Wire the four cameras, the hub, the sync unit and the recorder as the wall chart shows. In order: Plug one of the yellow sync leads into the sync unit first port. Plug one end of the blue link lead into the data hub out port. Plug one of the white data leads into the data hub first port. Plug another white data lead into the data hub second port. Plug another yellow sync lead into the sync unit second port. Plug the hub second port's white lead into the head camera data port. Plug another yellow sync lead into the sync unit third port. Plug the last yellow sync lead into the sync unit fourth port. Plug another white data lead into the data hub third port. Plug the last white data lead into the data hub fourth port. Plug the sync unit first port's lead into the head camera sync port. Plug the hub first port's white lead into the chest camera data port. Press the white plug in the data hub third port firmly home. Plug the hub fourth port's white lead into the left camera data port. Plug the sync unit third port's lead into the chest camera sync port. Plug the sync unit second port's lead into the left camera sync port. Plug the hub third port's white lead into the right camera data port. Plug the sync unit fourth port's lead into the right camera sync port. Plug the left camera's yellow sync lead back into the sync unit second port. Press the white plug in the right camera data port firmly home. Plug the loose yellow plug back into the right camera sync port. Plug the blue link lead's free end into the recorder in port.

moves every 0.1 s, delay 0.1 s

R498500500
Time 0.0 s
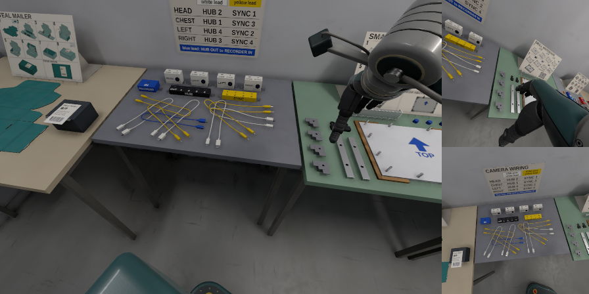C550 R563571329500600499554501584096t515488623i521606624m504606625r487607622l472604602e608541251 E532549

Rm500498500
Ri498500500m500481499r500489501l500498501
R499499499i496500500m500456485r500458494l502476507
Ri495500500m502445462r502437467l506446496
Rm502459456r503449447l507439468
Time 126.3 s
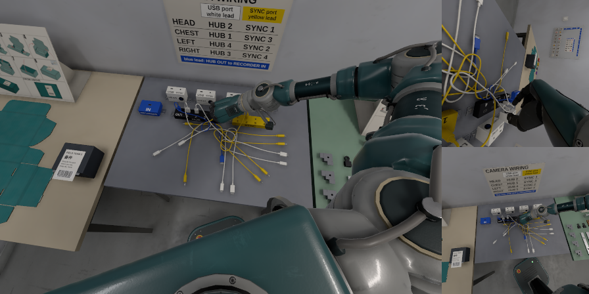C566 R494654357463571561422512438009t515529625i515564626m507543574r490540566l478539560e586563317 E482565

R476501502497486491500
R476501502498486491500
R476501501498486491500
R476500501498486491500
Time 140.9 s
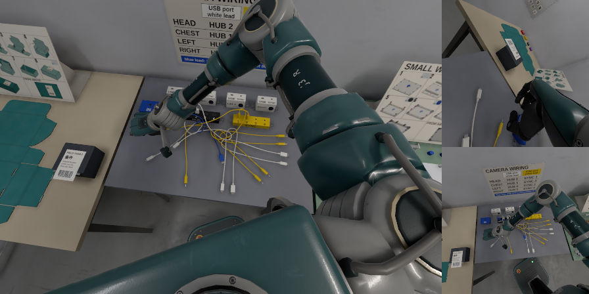C566 R434658336490595531401492493009t518530606i518564608m507543574r490540566l479539560e522558333 E482565

R513506504487513499500e511508501
R513506505487513499500e511505501
R514507504487513500500e510503501
R514507504488513501500e510502501
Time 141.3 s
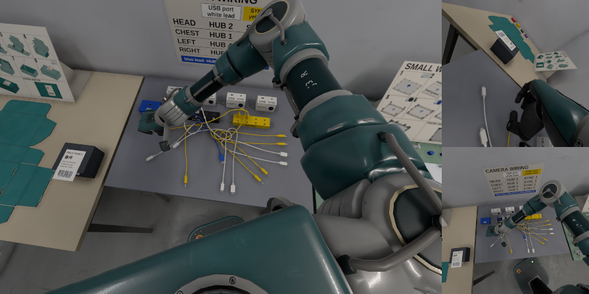C566 R440661337496599514401494513009t518530606i518564608m507543574r490540566l479539560e527560333 E482565

R514507503488513502500e513506500
R514507503487514502500
R513507504487514502500
R513508504488513503500
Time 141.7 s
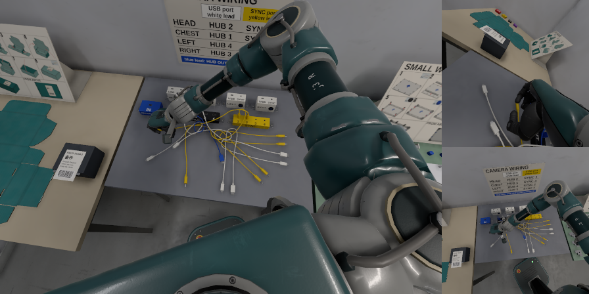C566 R446665339494600494407496535009t518530606i518564608m507543574r490540566l479539560e534563333 E482565

R513507504488513504500
R514507504489514505500
R515507504489514505500
R515507504489514506500
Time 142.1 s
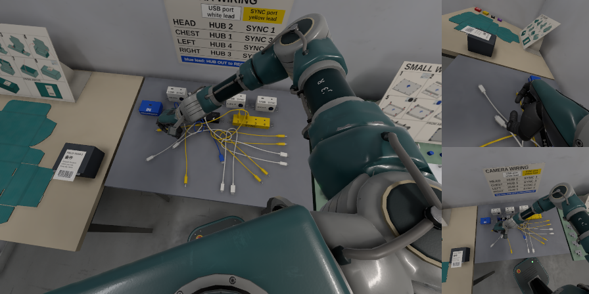C566 R451668340486597482414498551009t518530606i518564608m507543574r490540566l479539560e540567333 E482565

R513507504489513507500
R512509502490513507500
R510511502492511506500
R509513501493510505500
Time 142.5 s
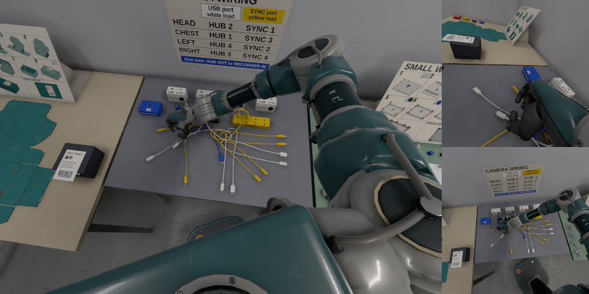C566 R456672341472591470427499568009t518530606i518564608m507543574r490540566l479539560e552577328 E482565

R505514500495507504500
R502513499497504503500
R501511499
R500507499
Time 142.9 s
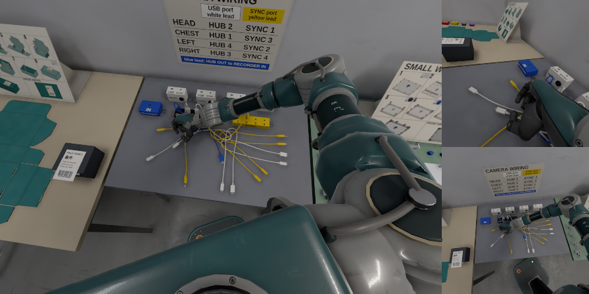C566 R458677341466588468431500573009t518530606i518564608m507543574r490540566l479539560e554584325 E482565

hold
R499500498
hold
hold
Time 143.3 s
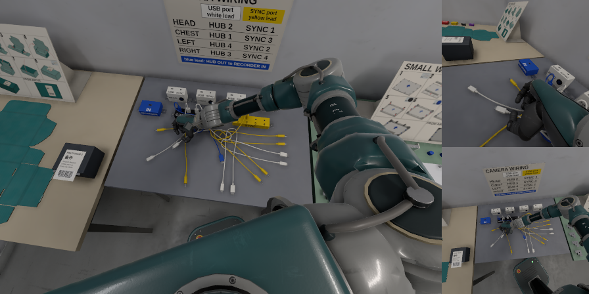C566 R458678341466588468431500573009t518530606i518564608m507543574r490540566l479539560e554585325 E482565

hold
R497502496502501497500
R494505493505502494500
R491508489507503492500
R490510488508504491500
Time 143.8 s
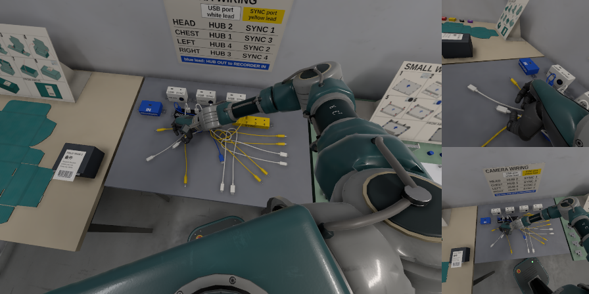C566 R457679340470591472433500574009t518530606i518564608m507543574r490540566l479539560e554589323 E482565

R491512490506503493500
R495513493
R499511496501500499500
R502508495
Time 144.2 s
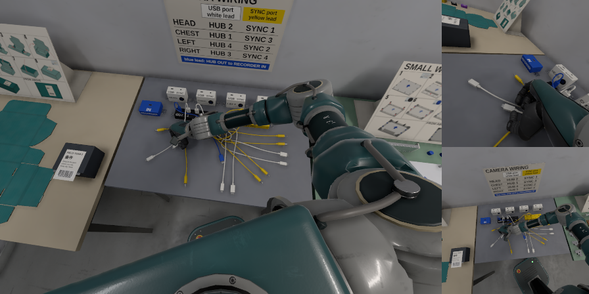C566 R454685337476595479435501576009t518530606i518564608m507543574r490540566l479539560e552596320 E482565

R504503494501500500500
R505501492
R503500494
R502502496
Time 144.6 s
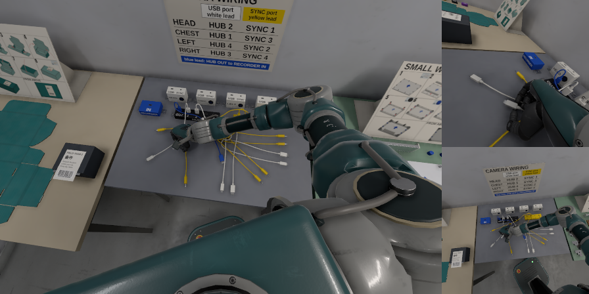C566 R456686335476595480435500576009t518530606i518564608m507543574r490540566l479539560e554597318 E482565

R500503499e498499502
R500503499
R499502500
hold
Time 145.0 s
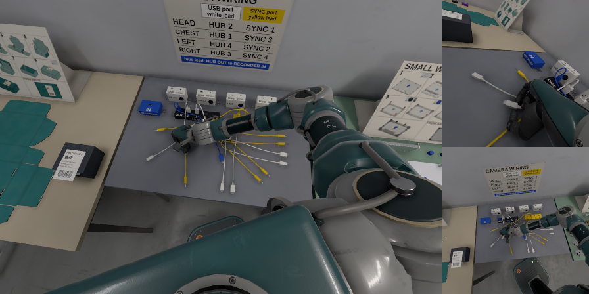C566 R456687335476595480435500576009t518530606i518564608m507543574r490540566l479539560e553597318 E482565

hold
Rt500503500i500497499
Rt500505500i501494499
hold
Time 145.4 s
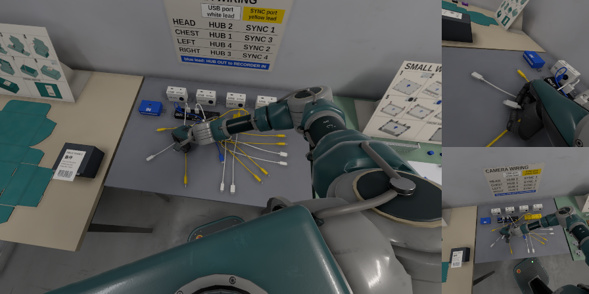C566 R456687335476595480435500576005t518532606i518561608m507543574r490540566l479539560e553597318 E482565

Ri501495500
Rt500498500i500499500
Rt500502498i500496498m499500499r500500499l500500498
Rt501506496i501493496m500500497r500500497
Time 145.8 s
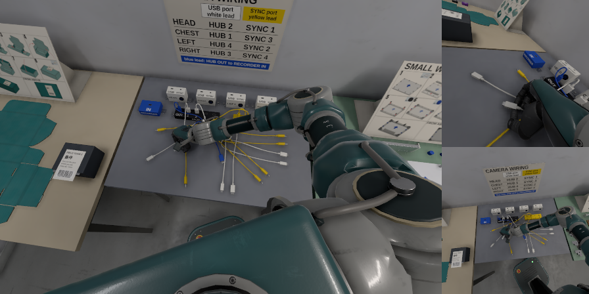C566 R456687335476595480435500576003t518533606i518558608m507543574r490540566l479539560e553597318 E482565

Rt501508496i501492496l501500497
Rm500500497r500500497
Rm500500497r500500497l501501497
Rt500507497m500500497r500500497
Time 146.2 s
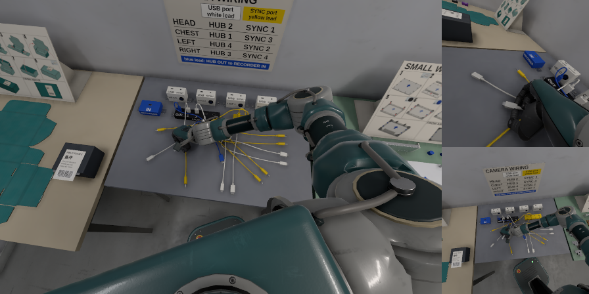C566 R456687335476595480435500576001t518534605i518557607m506543570r490540562l479540556e553597318 E482565

Rm500500497r500500497l500500498
Rm500500497r500500497l500500498
Rt501509496i502491495m500500497l500500498
R500497499t502515493i503486492r499501498l500501498
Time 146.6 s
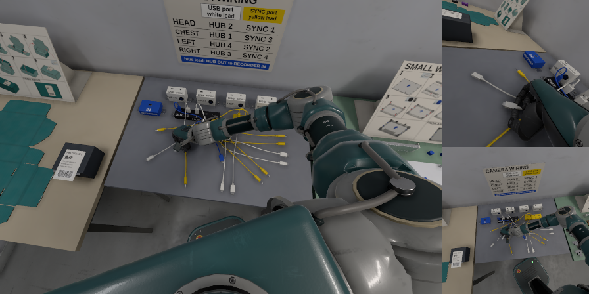C566 R456687335476595480435500576001t518534606i518557607m507543566r491540559l479540553e553597318 E482565

R500495499t502516491i503484490m500501498
R500492499m500501498r500501499l500501499
R500488500t502516491r500501499l500501499
R500484503501499498500m500501499
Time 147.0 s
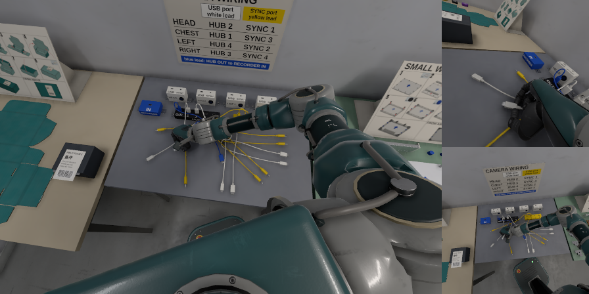C566 R456684335476595480435500576001t518535606i519557608m507544563r490541557l478541552e554596319 E482565

R499481507503498497500r500501499
R495480511505496495500
R493481516507494493500
R489482521509493492500e478473518
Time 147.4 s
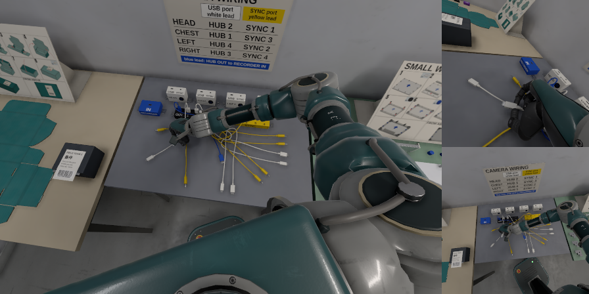C566 R455677340484597485431500572002t518535606i520557608m507545563r490542556l478542551e552588324 E482565

R488483526511492490500
R486483528513491489500
R487483527513491489500
R487483527514491490500
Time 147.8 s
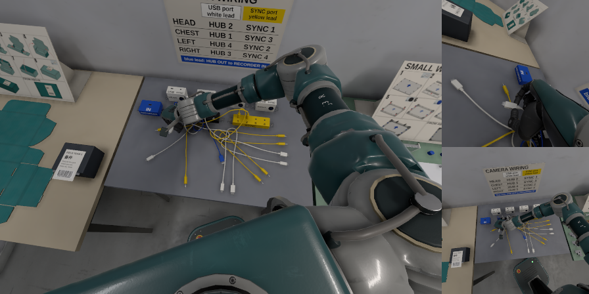C566 R451670352499600500423499563002t518535606i520557608m507545563r490542556l478542551e541578330 E482565

R487483527514491491500
R487483527514491491500
R487483527515491492500e477484503
R487482527515491492500e477485502
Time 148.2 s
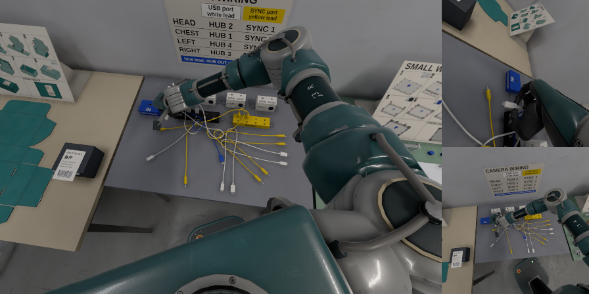C566 R447663365510597521415497552002t518535606i520557608m507545563r490542556l478542551e532571332 E482565

R487483527515491493500e478487501
R487483527515492494500e481493500
R487483527516492494500e487501498
R487483527516492494500e489504497
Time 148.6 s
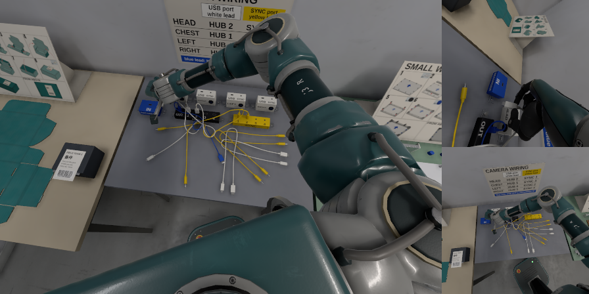C566 R442656377515589542409496541002t518535606i520557608m507545563r490542556l478542551e525567332 E482565

R488484526516491495500e488502497
R488486527516491495500e485502497
R487488527517492496500e486505495
R488493526517492497500e483511495
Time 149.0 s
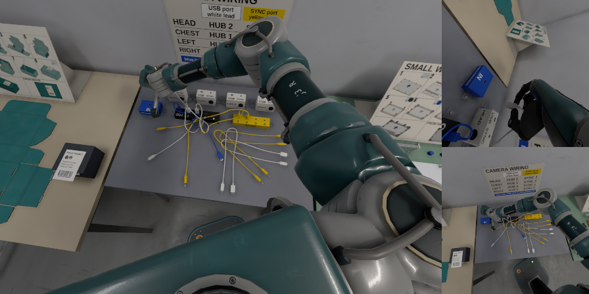C566 R437650389515578560405495530002t518535606i520557608m507545563r490542556l478542551e521567331 E482565

R488496526516492497500e485516492
R489499527516492498500e484522490
R490502525516492498500
R496505520515493499500
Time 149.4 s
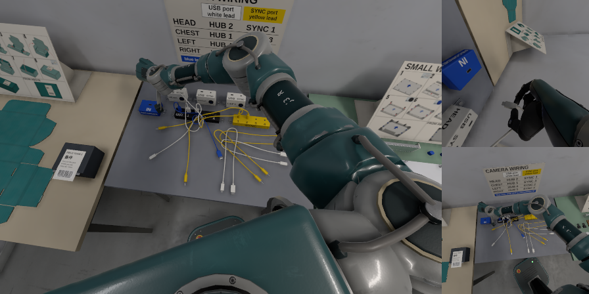C566 R433648401510562578402493517002t518535606i520557608m507545563r490542556l478542551e515573328 E482565

R505507513513494499500
R516510505509496500500
R524512499507497500500
R527514494
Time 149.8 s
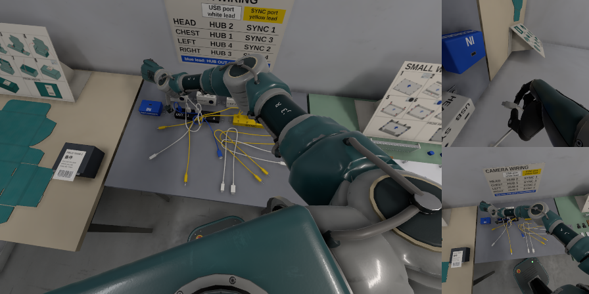C566 R437653406504548587401493508002t518535606i520557608m507545563r490542556l478542551e518584325 E482565

R525516492
R518516493
R511513495e504508497
R504509496e499505497
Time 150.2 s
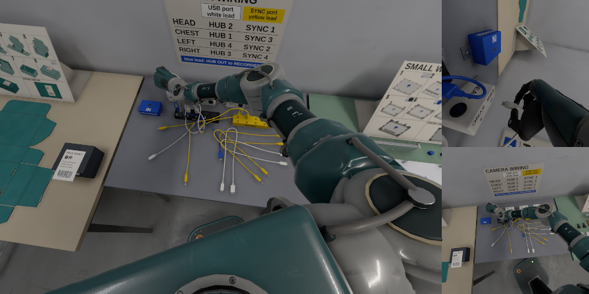C566 R444658404503547588401492508002t518535606i520557608m507545563r490542556l478542551e524587325 E482565

R501505498e497503497
hold
hold
hold
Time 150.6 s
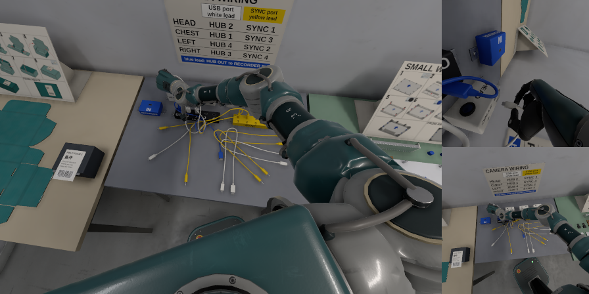C566 R445661404503547588401492508002t518535606i520557608m507545563r490542556l478542551e524589324 E482565

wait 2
R499500497500502500500
R498502496501504501500
R498505495501506502500
R499507496501506501500
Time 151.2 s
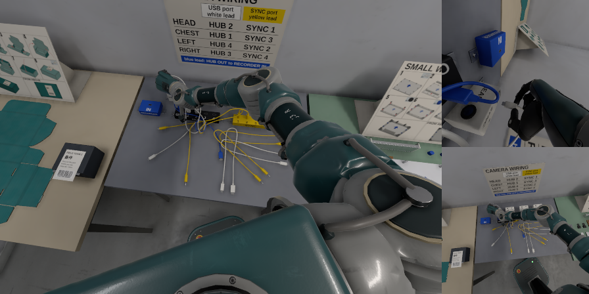C566 R445662403507547588401491512002t518535606i520557608m507545563r490542556l478542551e522590323 E482565

R499507497500504500500
R499507498
R500506498
R500507497
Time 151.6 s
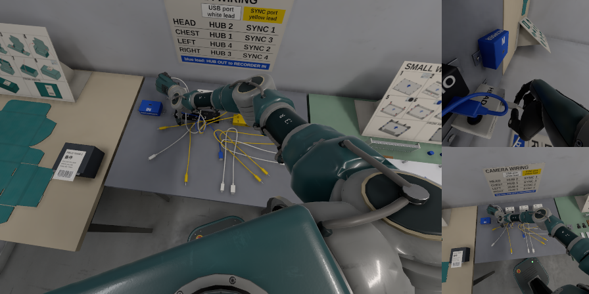C566 R445664403510546588402491516001t517535606i520557608m507545563r490542556l478542551e520592321 E482565

R500507497
R500507497
R501506497
hold
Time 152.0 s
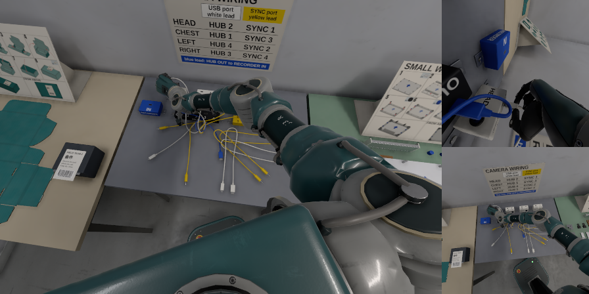C566 R445665403510546588402490516001t515535605i519558608m507545563r490542556l478542551e519593321 E482565

hold
R499505497500500501500
R497505497500500502500
R496505497500500502500
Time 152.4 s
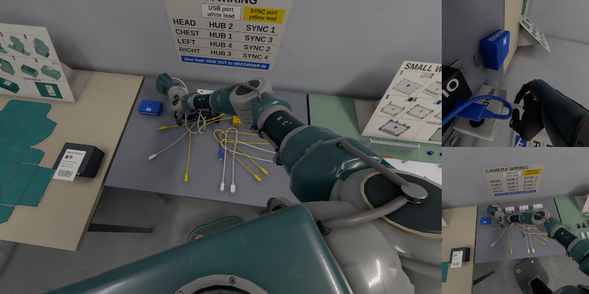C566 R444665403510546588402489516001t515535605i520557608m507545563r490542556l478542551e518594321 E482565

R496505497500499502500
R497504496500499502500
R498504496t507516491r499501499l500500499
R502505495
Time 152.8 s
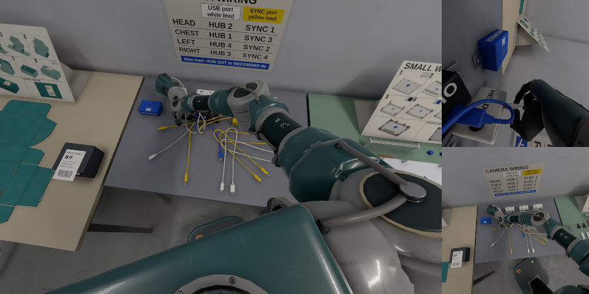C566 R444665404508546588402486516001t514535605i520557608m507545563r490542556l478542551e517595319 E482565

R504505495
R504505495
hold
hold
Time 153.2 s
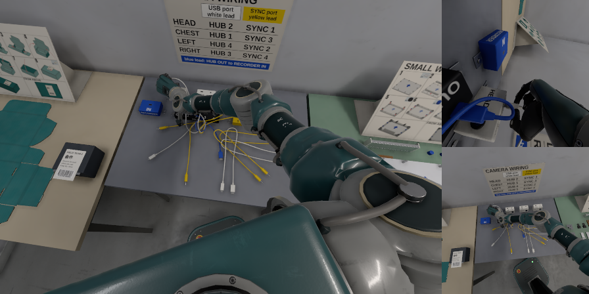C566 R445665403508546588402486516001t515535605i520557608m507545563r490543556l478542551e519595320 E482565

hold
hold
R501504496t504508496i501491495
R501503496t500501500i500499500
R501502497t500499500i500501500
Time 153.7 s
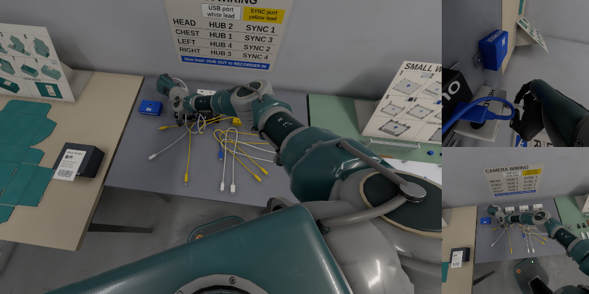C566 R445665403508546588402486516001t515535605i519557608m507545563r490543556l478542551e519595320 E482565

R501500498t500498500i500501500
R501494499500500498500t500497501i500502500
R500489499500500496500t500497501
R499488499500500495500t500498500
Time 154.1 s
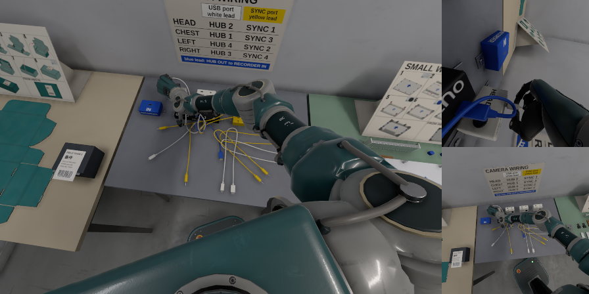C566 R445665402508547588402487516004t515533606i519560608m507545563r490543556l478542551e521594320 E482565

R499490498500500496500t500500499
R499493499500500497500t501501499i499501499m500499504r500499504l501499503
Rt502501500m500500506l500499503
Rm500500506r500498507l501498506
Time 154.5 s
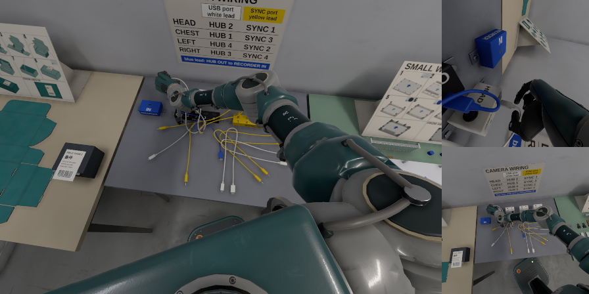C566 R445662402511547588402493516006t515532605i519561608m507545564r490542556l478542551e522591323 E482565

R499499498t502502501i500497500m500499508r500498508l501498507
Rt501504501i500496501
Ri500495500
Rt500503500i500495500
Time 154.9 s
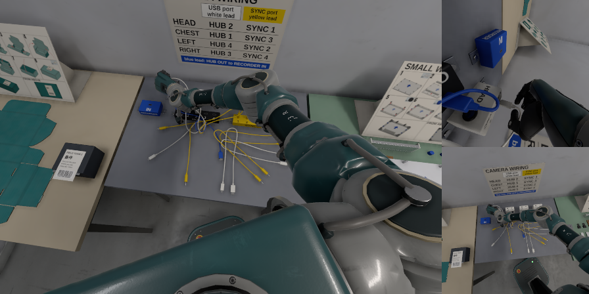C566 R445662402511547588402493516001t517535607i518559608m507543574r490540566l479539559e522590323 E482565

Ri501495500
Rt501502500i501495500
Rt500502500i500498500
Rt500500499i500498499
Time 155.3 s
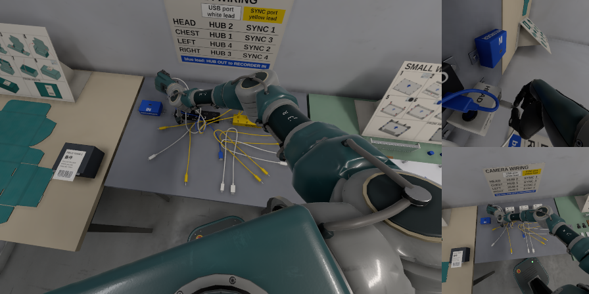C566 R445661402511547588402493516000t517537607i519554609m507543574r490540566l479539560e522590323 E482565

Rt501504497i501495497m500500498r500501498l500500498
Rm500500497r500500497
Rl500500497
Ri501495497m500500497r500500497
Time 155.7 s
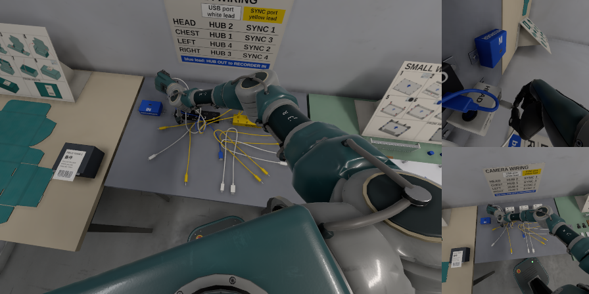C566 R445661402511547588402493516000t517537606i519553608m507543572r490540564l479539558e522590323 E482565

Rt501505498i501494497m500500497r500500497l501501497
Rt500504498i500495497m500500497r500500497
R500501498m500500497r500500497l501501498
R500503498m500500497r500501497l500501498
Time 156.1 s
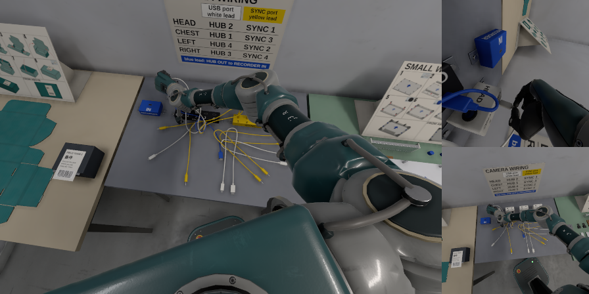C566 R445662402511547588402493516000t517537606i519553608m507543568r490540561l479540555e522590323 E482565

R500505498i501495497m500500497l500500498
R500507497t501506498i501494497m500500497r500501498l500501498
R500509497t502507497i501493496m500501498r500501498l500501498
R500510496t503508496i502492495m500501498
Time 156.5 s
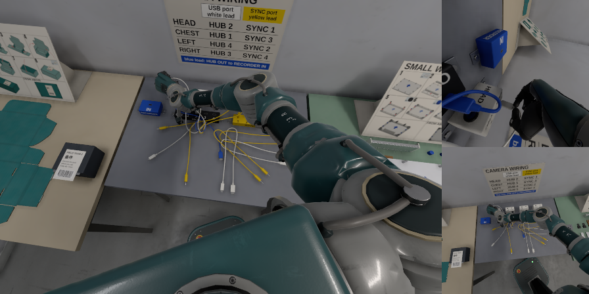C566 R445662403511546588402493516000t516537606i519553608m507544564r490541558l478541552e520592322 E482565

R501512496t503508496i502491495r500501498
R501512496t503509495i502490494m500501499r500501499
R502512496
Rr500501499
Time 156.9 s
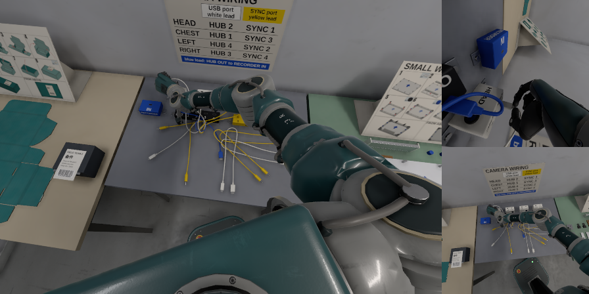C566 R445663404511546588402492516000t515537606i519553608m507545563r490542556l478541551e519593322 E482565

R502511496
hold
hold
R502510496t503507496i501492495r500500501
R502509496t503501500i500500498m500501503r500499504l500499501
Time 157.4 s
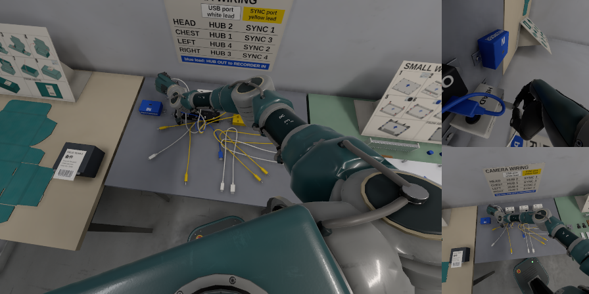C566 R445663404511546588402492516000t515538606i519553608m507545563r490543556l478541551e519593322 E482565

R502507496t502494501i499509500m500497507r500498508l501498506
R501505496t502498501i499504501m499498510r500499506l500498505
R500501496t502491501i499509501e501497502
R500498497t501488501i498515502r500500502l500500502e501495503
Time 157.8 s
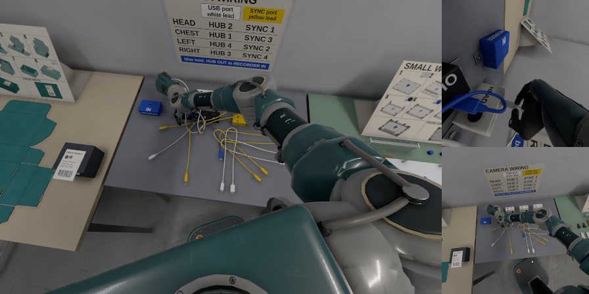C566 R445663403511547588402493516000t517535606i519558606m506543571r490541563l478539556e520592322 E482565

R499495497t499486501i497522500m500501502
R500492498t497484503i497518502r500500502l501500502
R500492497t496486508i498511507r500500502
R500493497t497489507i499504507r500499501l500500502
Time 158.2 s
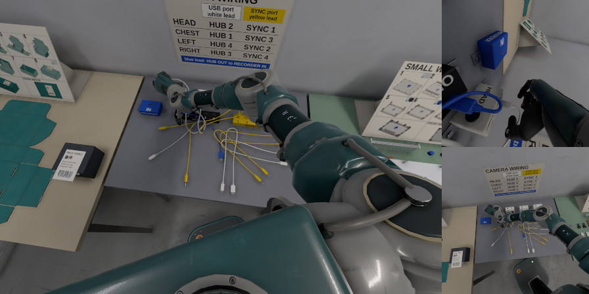C566 R446662402511547588402493516030t516518609i515581609m506544574r490541565l479539558e522590323 E482565

R499494497t498494505i500502506r500499501
R499495497l500500501
R499496496t501499501
R499496495
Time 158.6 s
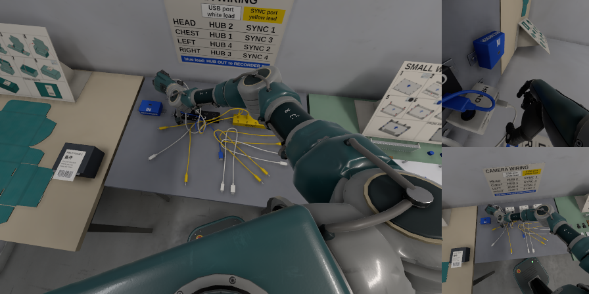C566 R445660401511547588402493516040t514509615i515584616m506544574r490540566l479539560e524589324 E482565

R499495495
R499495494
R498495493
R498495492
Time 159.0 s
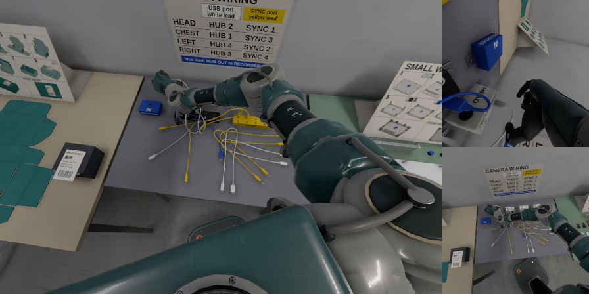C566 R445658399511547588402493516040t515509615i515584616m506544574r490540566l479539560e525588325 E482565

R498494490
R498493488t500503496i500497496
R498491485t501509491i501492491
R498490483499500500500t502512492i502489492
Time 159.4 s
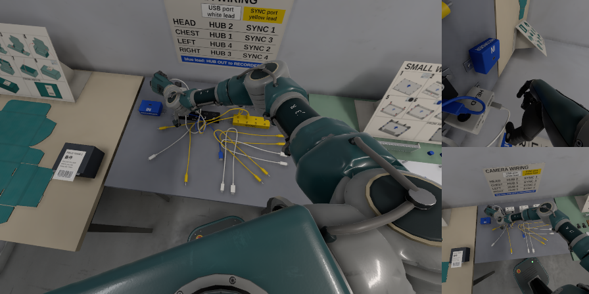C566 R444656394511547588402493516034t515513612i515580612m506544574r490540566l479539560e527586326 E482565

R500489481497500501500t502511495i502490496e509489506
R503489481494499501500t501509498i501491499
R506492482490499501500t501509500
R510494483487499501500t501506500i501495500
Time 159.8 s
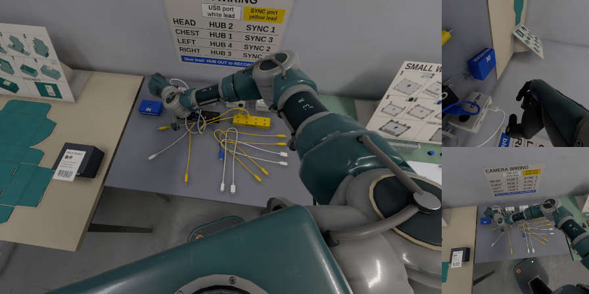C566 R445652387510554584401493516015t517526607i517568608m506544574r490540566l479539560e533581328 E482565

R514495483484499502500t501504500i501495500
R516496483482499503500t499494499i500497499
R517498483480499503500t500498499i501494498m500500498r500500498l500500498
R517498484480498502500t500501500i500499500m500499500r499500500l501500500
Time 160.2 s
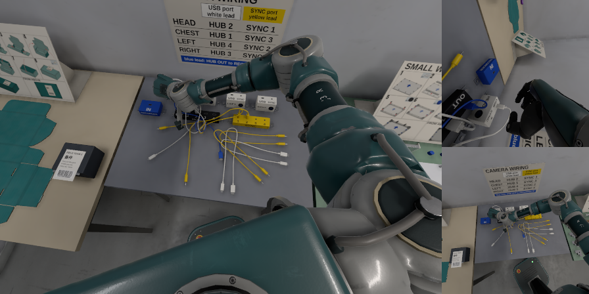C566 R452652380506573568402494516013t517526606i518563607m506544574r490540566l479539559e542574331 E482565

R517497484480498502500t501503500m500500501
R517497484480499503500m500500501r500500501l500500501e513469505
R517498483480499503500t500502499i500497499m500500499r500500499l500500499e507469505
R517499483480498502500t500502500i499500500m500501500r501500500l500499500
